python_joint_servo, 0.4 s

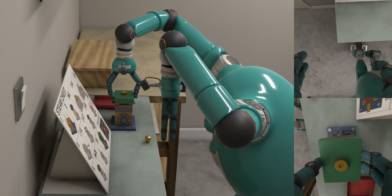R joints 145 70 -95 106 117 -87 57, 480 -154 125, 0 0 -100, 99 11 0, 66, tips 0 -45 146, 12 38 147, -12 38 147. L joints 143 106 -67 125 -48 113 -30, 316 309 220, 0 -1 -100, 0 -100 1, 126, tips 0 75 145, 12 -74 147, -12 -74 147. Torso joints 352. Camera 350 1574 792, 2 -93 -36, -100 -4 4
right.servo_j([2.531, 1.223, -1.664, 1.848, 2.042, -1.526, 0.989])
right.gripper.move(0.066)
right.move_thumb(0.000, -0.045, 0.146)
right.move_index(0.012, 0.038, 0.147)
right.move_middle(-0.012, 0.038, 0.147)
left.servo_j([2.489, 1.851, -1.174, 2.182, -0.845, 1.979, -0.519])
left.gripper.move(0.126)
left.move_thumb(0.000, 0.075, 0.145)
left.move_index(0.012, -0.074, 0.147)
left.move_middle(-0.012, -0.074, 0.147)
torso.move(0.352)

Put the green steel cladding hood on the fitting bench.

right.servo_j([2.556, 1.218, -1.642, 1.814, 2.068, -1.573, 0.979])
right.gripper.move(0.051)
right.move_thumb(0.000, -0.032, 0.145)
right.move_index(0.012, 0.026, 0.145)
right.move_middle(-0.012, 0.026, 0.145)
